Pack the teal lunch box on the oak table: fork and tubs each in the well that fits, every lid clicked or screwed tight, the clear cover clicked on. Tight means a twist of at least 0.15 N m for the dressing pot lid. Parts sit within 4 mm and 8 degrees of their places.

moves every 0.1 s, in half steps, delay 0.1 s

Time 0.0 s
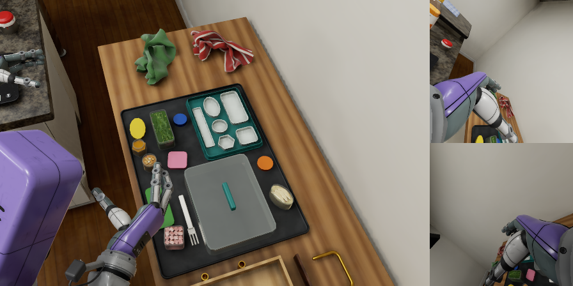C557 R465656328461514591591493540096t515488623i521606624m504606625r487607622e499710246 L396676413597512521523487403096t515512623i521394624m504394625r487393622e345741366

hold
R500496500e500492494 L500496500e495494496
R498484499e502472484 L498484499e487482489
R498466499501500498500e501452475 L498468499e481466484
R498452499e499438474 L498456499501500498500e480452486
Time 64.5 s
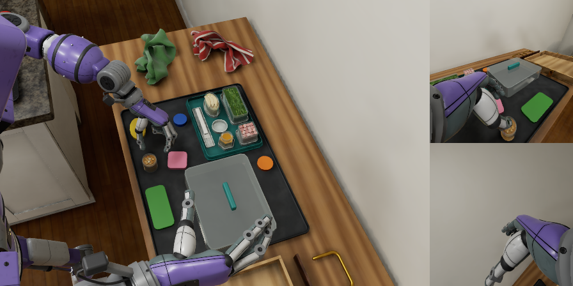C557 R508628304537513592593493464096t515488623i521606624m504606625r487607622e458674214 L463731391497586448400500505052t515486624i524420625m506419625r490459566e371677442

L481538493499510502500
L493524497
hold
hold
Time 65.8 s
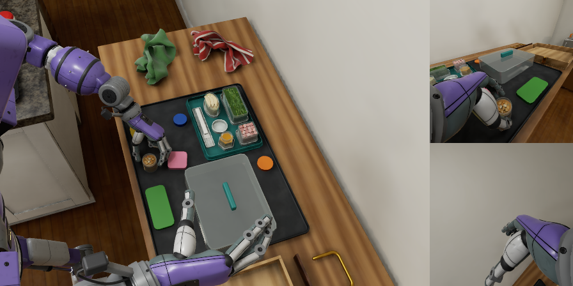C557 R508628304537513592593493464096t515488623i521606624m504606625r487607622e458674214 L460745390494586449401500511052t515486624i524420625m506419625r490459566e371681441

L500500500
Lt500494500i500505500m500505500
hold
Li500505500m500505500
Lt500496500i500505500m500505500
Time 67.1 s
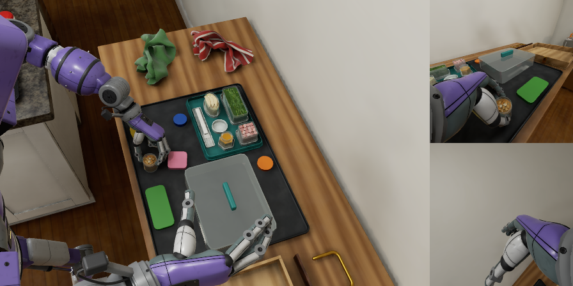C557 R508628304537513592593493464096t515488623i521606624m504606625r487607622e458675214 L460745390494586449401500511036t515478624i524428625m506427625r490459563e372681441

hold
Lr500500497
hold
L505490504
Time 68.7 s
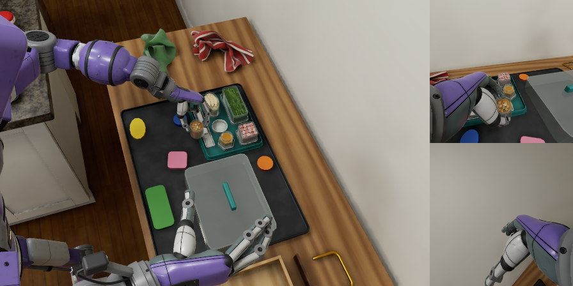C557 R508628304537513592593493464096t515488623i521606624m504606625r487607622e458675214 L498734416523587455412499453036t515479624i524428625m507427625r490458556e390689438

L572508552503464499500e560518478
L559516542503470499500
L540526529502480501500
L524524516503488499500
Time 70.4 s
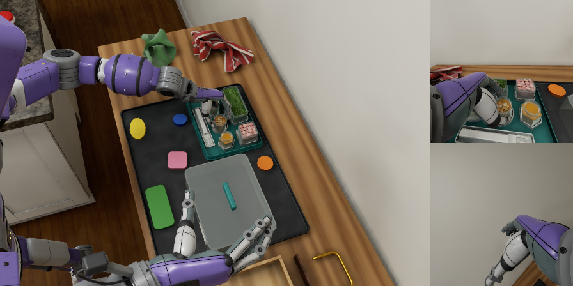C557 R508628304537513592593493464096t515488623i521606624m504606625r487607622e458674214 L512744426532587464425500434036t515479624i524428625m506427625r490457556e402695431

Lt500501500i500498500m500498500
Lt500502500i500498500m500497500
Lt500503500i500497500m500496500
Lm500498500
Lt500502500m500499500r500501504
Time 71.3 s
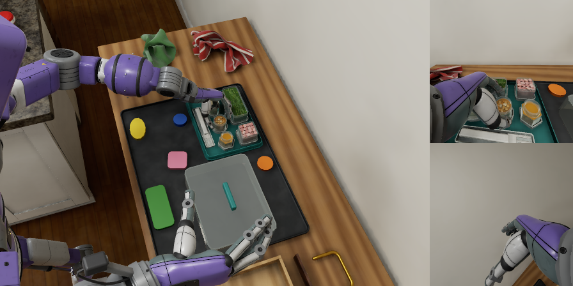C557 R508628304537513592593493464096t515488623i521606624m504606625r487607622e458674214 L512744426532587464425500434046t515484624i524423625m507422625r490460562e402696431

Lr500500503
hold
L500496500500498500500
L494472500501494503500
L485450500503488508500t500503500i499497500m500497500r500500501
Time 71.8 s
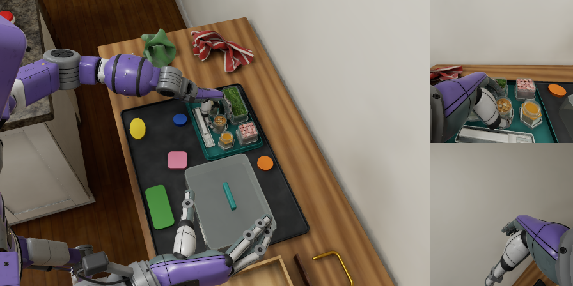C557 R508628304537513592593493464096t515488623i521606624m504606625r487607622e458674214 L511744426532588464426500433046t515484624i524423625m507422625r490460565e402695431

L473450504506480513500i499496500
L462464504507472516500t500503500
L457478505508466518500
L457490505507464520500
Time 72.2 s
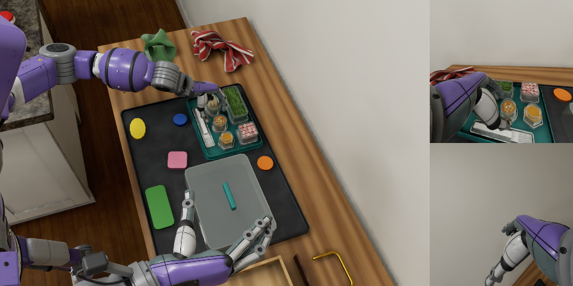C557 R508628304537513592593493464096t515488623i521606624m504606625r487607622e458674214 L505735427530591473437497422052t515487624i523419625m507420625r490460566e400692433

L457500505509466521500e510492502
L457508505509466521500
L457514507508466523500
L457516505506466522500
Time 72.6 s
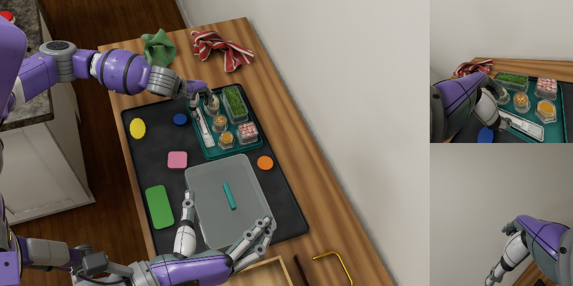C557 R508628304537513592593493464096t515488623i521606624m504606625r487607622e458675214 L497735429523596484457495410053t515487624i523419625m507420625r490460566e401691434

L458520503507466520500
L460524504509466521500
L459530505509466521500
L460534504507468520500
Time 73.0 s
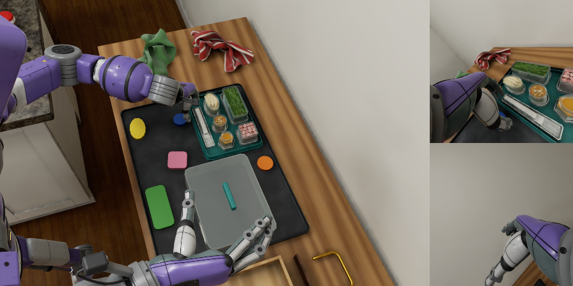C557 R508628304537513592593493464096t515488623i521606624m504606625r487607622e458674214 L487739431511599495484496401053t515487624i523419625m507420625r490460566e405694431

L466538504506474517500
L475534503506480513500
L486522503503488508500
hold
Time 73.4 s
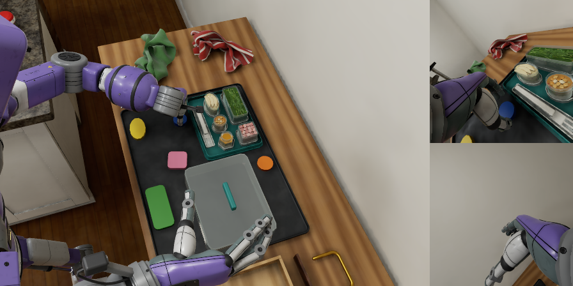C557 R508628304537513592593493464096t515488623i521606624m504606625r487607622e458675214 L480745432502600499501499400053t515487624i523419625m507420625r490460566e407696428

hold
hold
L500508500
L502516501500502500500
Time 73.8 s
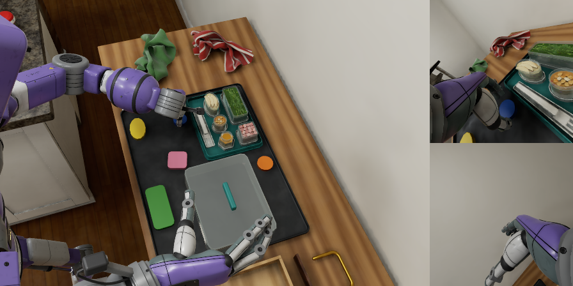C557 R508627304537513592593493464096t515488623i521606624m504606625r487607622e458674214 L480747432500600500503500400053t515487624i523419625m507420625r490460566e408697428

L500524500
L500526500
L500518500
hold
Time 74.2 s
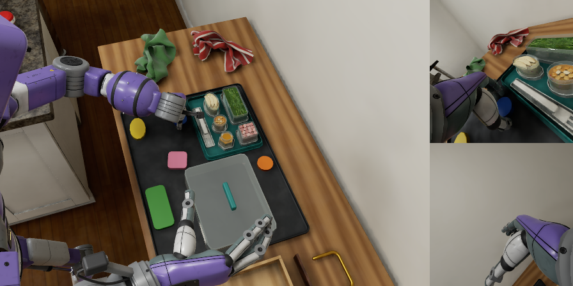C557 R508628304537513592593493464096t515488623i521606624m504606625r487607622e458675214 L480751432500600500502500400053t515487624i523419625m507420625r490460566e407699427

hold
Lt500496500i500503500m500503500
L500502500t500494500i500505500m500505500
hold
Lt500496500i500505500m500505500
Lt500496500i500505500m500505500
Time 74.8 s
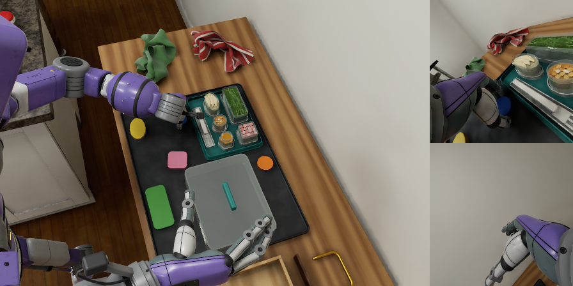C557 R508628304537513592593493464096t515488623i521606624m504606625r487607622e458675214 L480752432500600500502500400043t515482624i523424625m506424625r490460566e407699427

Lm500505500
Lt500501500i501500500m500501500
Lt501493499i500502500m500502499r500499499
Lt501486497i500505499m500505498r500500497
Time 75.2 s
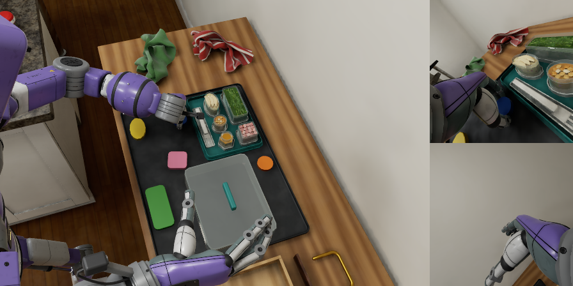C557 R508628304537513592593493464096t515488623i521606624m504606625r487607622e458675214 L480752432500600500502500400040t515482624i524426625m506427625r490460566e407699427

Lt501482497i499508499m500507498
Li499508498m499508498r500500497
Lt501484497i499510498m499509498r500500497
Lr500500497
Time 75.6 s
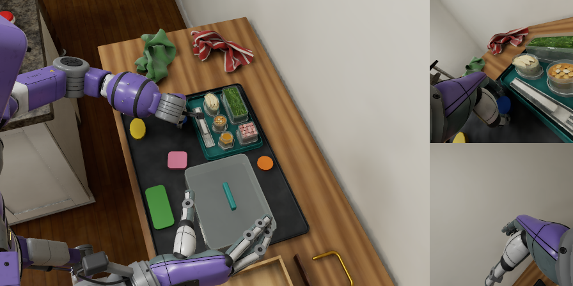C557 R508628304537513592593493464096t515488623i521606624m504606625r487607622e458675214 L480752432500600500502500400037t515479624i524427625m506427625r490460563e407699427

Lr500500497
Lr500499497
L500496500e503492503
L503478499r500499497
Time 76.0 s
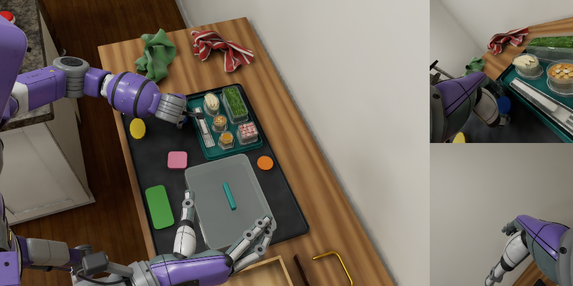C557 R508628304537513592593493464096t515488623i521606624m504606625r487607622e458675214 L480752432500600500502500400037t515479624i524427625m506428625r490459559e407699427

L508456497500502500500
L530446484500506500500
L555446470500508500500r500499499
L574454458500512500500
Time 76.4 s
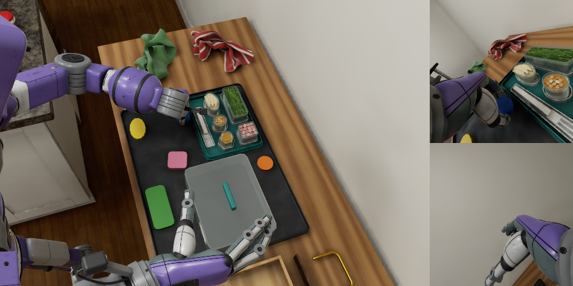C557 R508627304537513592593493464096t515488623i521606624m504606625r487607622e458674214 L486742429500600500498500400037t515479624i524427625m506428625r490458556e413695426

L583464453499514502500
L586474450500514500500
L586480450500514500500e571478450
L584488451503514499500e568476447
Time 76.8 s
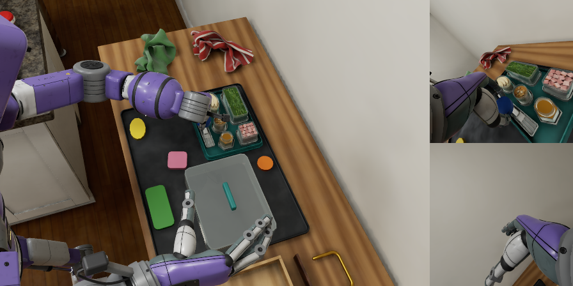C557 R508628304537513592593493464096t515488623i521606624m504606625r487607622e458674214 L501736420499600500490500401037t515479624i524427625m506428625r490458556e425693419

L580494456503512499500
L561508464501510498500
L541514477501508498500
L519514490
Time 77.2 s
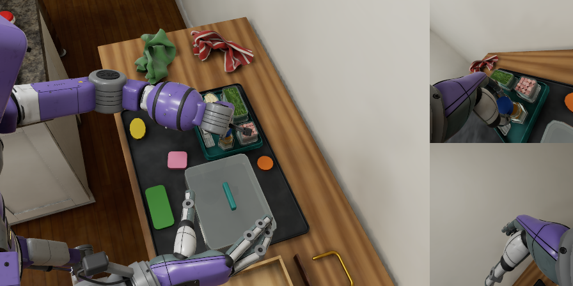C557 R508628304537513592593493464096t515488623i521606624m504606625r487607622e458674214 L516736411499600500482500402037t515479624i524427625m506428625r490458556e437689408

hold
L500502500
hold
hold
L500502500498500499500
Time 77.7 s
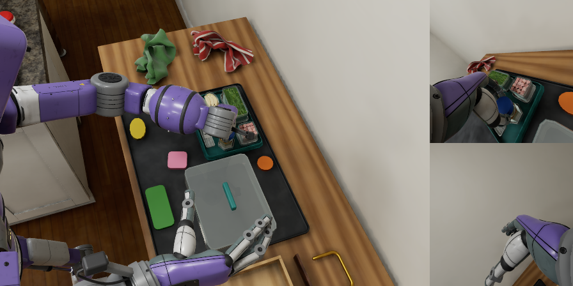C557 R508628304537513592593493464096t515488623i521606624m504606625r487607622e458674214 L517737411500600501481501402037t515479624i524427625m506428625r490458556e439689405

L500506500
L499512502
L499518502
L500518500
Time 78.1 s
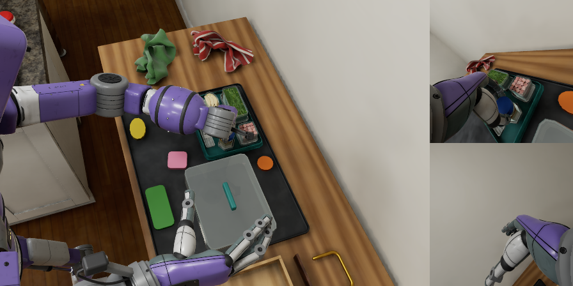C557 R508628304537513592593493464096t515488623i521606624m504606625r487607622e458674214 L517739411500600500481500402037t515479624i524427625m506428625r490458556e439690405

L501514498
hold
L500502500
hold
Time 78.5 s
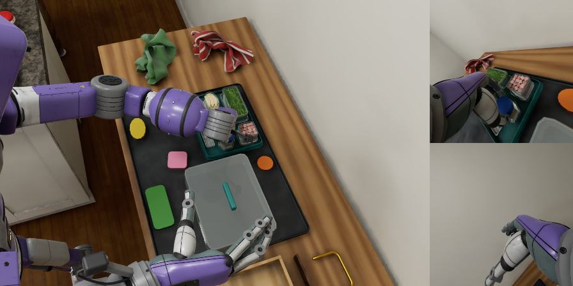C557 R508628304537513592593493464096t515488623i521606624m504606625r487607622e458674214 L517741411500600500481500402037t515479624i524427625m506428625r490458556e439691405

hold
L500502500497524501500
L500502500497550501500
L499502502500572500500
L498502499500582500500e445496564
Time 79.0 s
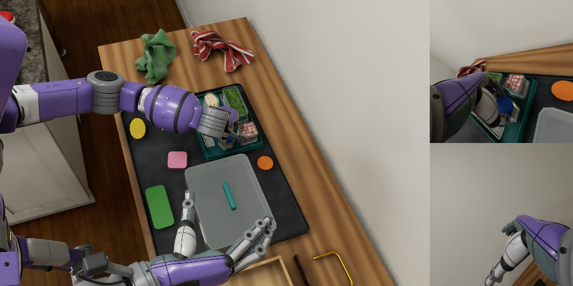C557 R508628304537513592593493464096t515488623i521606624m504606625r487607622e458674214 L517741411500600500458500409037t515479624i524427625m506428625r490458556e435692409

L498502499498588499500
L500502500498588499500
L500502500498588499500
L498502499498588499500
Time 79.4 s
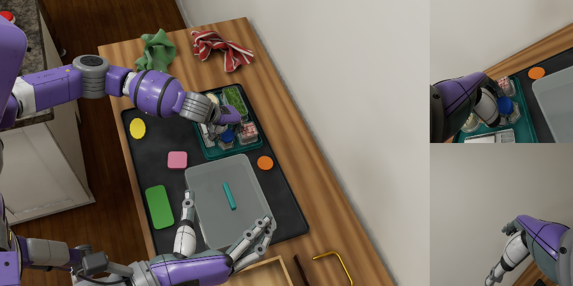C557 R508627304537513592593493464096t515488623i521606624m504606625r487607622e458675214 L517741411500600501409500458037t515479624i524427625m506428625r490458556e423690423

L498502499497590501500t500484496m501508497r500499500
L497500501497590501500
L499500502497586501500
L499500502498586499500
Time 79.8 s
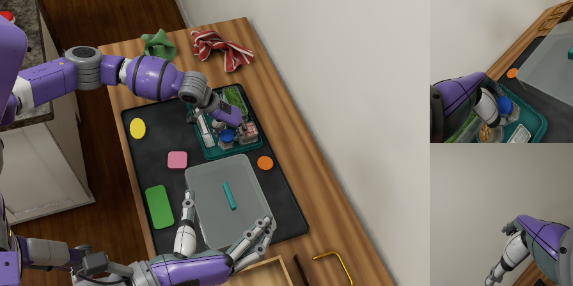C557 R508628304537513592593493464096t515488623i521606624m504606625r487607622e458674214 L517741411500600500401500512037t514479624i524427625m507427625r490457556e420688426

L499500502498580499500
L499500502498572499500
L500500500499546502500
L500500500500520500500
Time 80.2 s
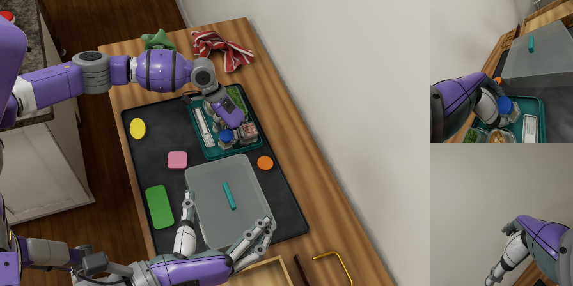C557 R508628304537513592593493464096t515488623i521606624m504606625r487607622e458674214 L517741411501600499421501561037t514479624i524427625m507427625r490457556e426687421

hold
L497500501
L500500500501500503500
hold
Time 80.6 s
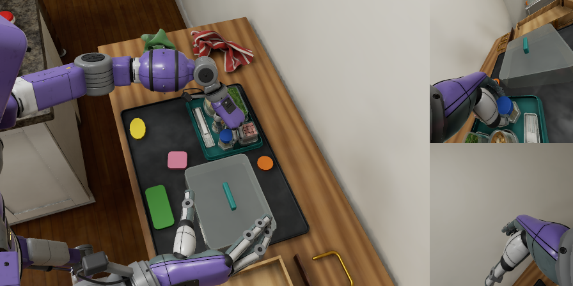C557 R508627304537513592593493464096t515488623i521606624m504606625r487607622e458674214 L517741411501600499423501564037t514479624i524427625m507427625r490457556e428687420

hold
L497500501500500500500t502487498i498507499m500507499
Lt501495500i499503500m500503500
Lt500501500i500499500m500499500
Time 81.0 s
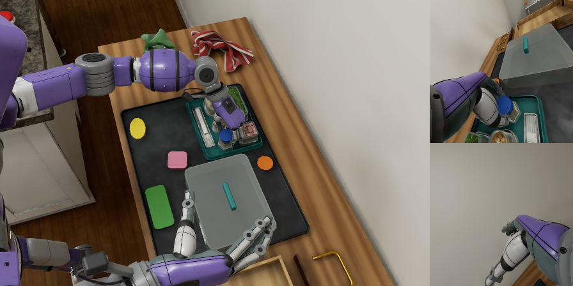C557 R508628304537513592593493464096t515488623i521606624m504606625r487607622e458674214 L517741411500600499423500564038t515479624i524427625m507427625r490457556e428687420

Lt500501500
Lt500502500i500498500m500498500
Lt500502500i500498500m500498500
Lt500505500i500496500m500496500r500501501
Lt500504500m500495500r500502505
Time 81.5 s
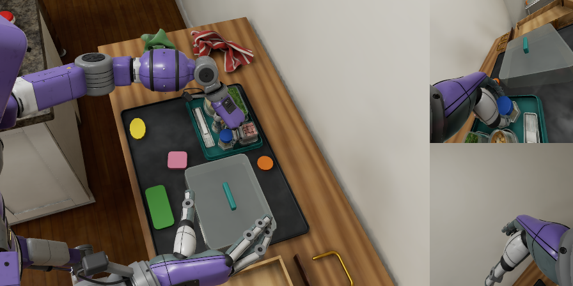C557 R508628304537513592593493464096t515488623i521606624m504606625r487607622e458675214 L517741411500600500423500564043t514482624i524424625m507424625r490457556e428687420

Lr500501505
Lm500499500r500501505
L501500498500496500500r500501505
L500500500500474500500t501500500r500501505e479496520
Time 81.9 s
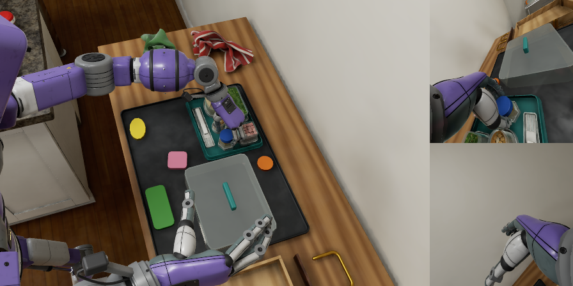C557 R508628304537513592593493464096t515488623i521606624m504606625r487607622e458674214 L517741411500600500423500564050t514485624i524421625m507420625r490459562e428687420

L499500502500446500500
L500498500500426500500
L500502496500418500500e466520517
L501500496500412500500e477546493
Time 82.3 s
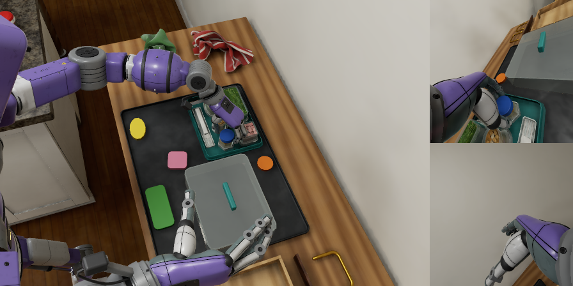C557 R508627304537513592593493464096t515488623i521606624m504606625r487607622e458674214 L517742411499600500407499536050t515485624i524421625m507421625r490459566e422686425

L501500498500404500500e492554477
L502498501501398498500
L502500501500394500500
L503500499502392501500
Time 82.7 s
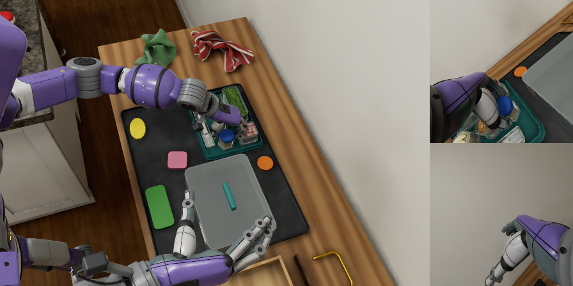C557 R508628304537513592593493464096t515488623i521606624m504606625r487607622e458674214 L517741411500600499404499471050t515486624i524421625m507421625r490459566e420695422

L501500498502392501500
L501500498502396501500e566500429
L500500500501406503500e567482434
L498500499501428503500
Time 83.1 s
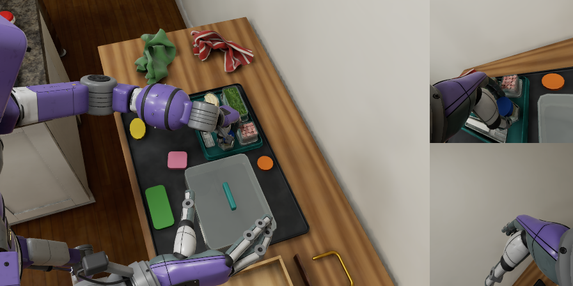C557 R508628304537513592593493464096t515488623i521606624m504606625r487607622e458674214 L517741411501600499450500413050t515486624i524421625m507421625r490459566e431697410

L496500499501460503500
hold
hold
Lt500495500i500505500m500505500
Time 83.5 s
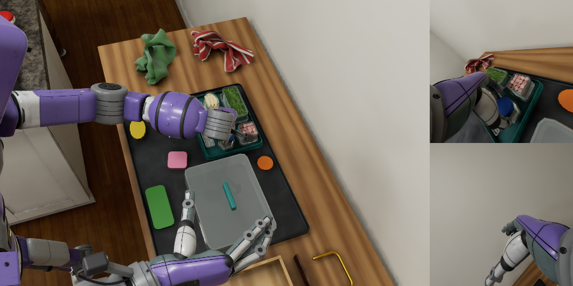C557 R508628304537513592593493464096t515488623i521606624m504606625r487607622e458674214 L517741411501600500481500402050t515486624i524421625m507421625r490459566e438695402

hold
Lt500495500i500505500m500505500
Lt500496500i500505500m500505500
Lt500501500i500501500m500505500
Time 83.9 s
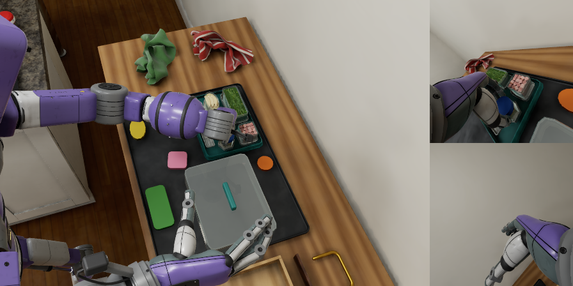C557 R508628304537513592593493464096t515488623i521606624m504606625r487607622e458674214 L517741411500600500481500402041t515482624i524426625m507426625r490459566e438695402

Lt500499500i499501500m500501500
Lt500491499i499504499m499502499r500500499
Lt501484497i499507499m499505498r500500497
L501500498500512500500t501487498i499506499m500505499
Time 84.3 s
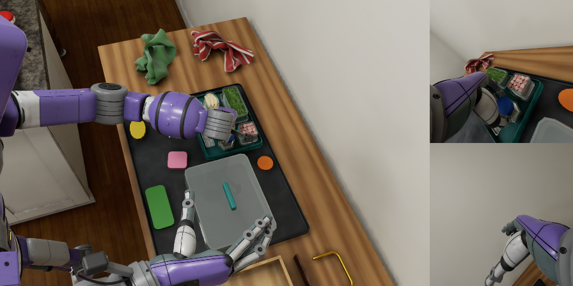C557 R508628304537513592593493464096t515488623i521606624m504606625r487607622e458674214 L517741411500600500481500402039t515481625i524427625m506427625r490459565e438695402

L502500501500534500500t501487498i499507499m500506499r500500497
L499500502500558500500i499508499r500500497
L499502502500576500500e448502561
L500502500498586499500m500506498r500500497
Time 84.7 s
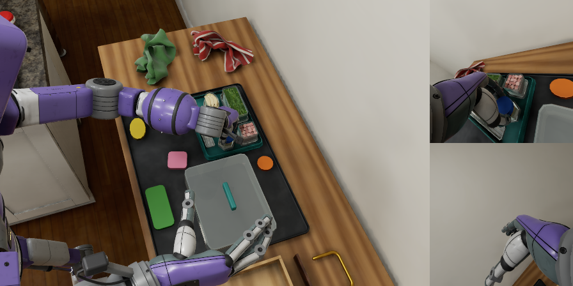C557 R508628304537513592593493464096t515488623i521606624m504606625r487607622e458674214 L517741411500600500454500411038t516480624i523427626m506428625r490459561e434696407

L500500500498590499500t500485497i500508498r500499497
L500500500498588499500t500483496i499509498m500507498
L500500500498588499500t500482496r500499497
L498500499498588499500i499509498
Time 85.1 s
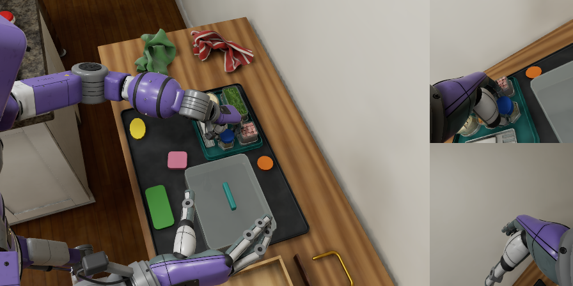C557 R508628304537513592593493464096t515488623i521606624m504606625r487607622e458674214 L517741411499600500410500456037t515480624i524427625m506428625r490458558e423695419

L500500500498590499500m500508498r500499498
L500500500498588499500
L500500500498590499500
L500500500498586499500
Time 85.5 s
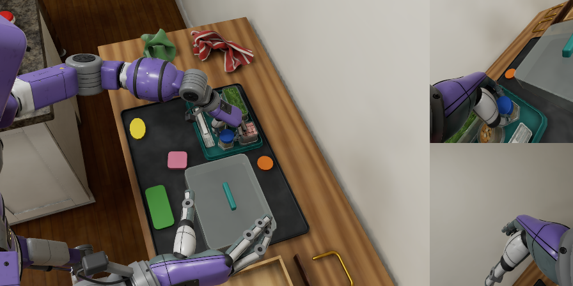C557 R508628304537513592593493464096t515488623i521606624m504606625r487607622e458674214 L517741411500600500402500518037t515479624i524427625m506428625r490457556e420692424

L500500500498580499500
L500500500498562499500
L500500500500532500500
hold
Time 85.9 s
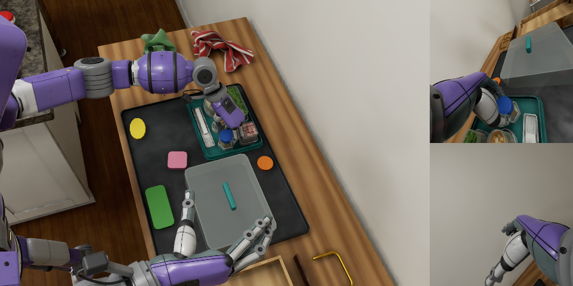C557 R508628304537513592593493464096t515488623i521606624m504606625r487607622e458674214 L517741411500600499422501563037t515480624i524427625m506428625r490457556e427689419

Lt500488498i499507499m500505499
L500500500500500500500
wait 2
Lt500493499i500504499m500503499
Lt500499500i500501500m500501500
Lt500501500i500499500m500499500
Lt500501500i500498500m500498500
Lt500502500i500498500m500497500
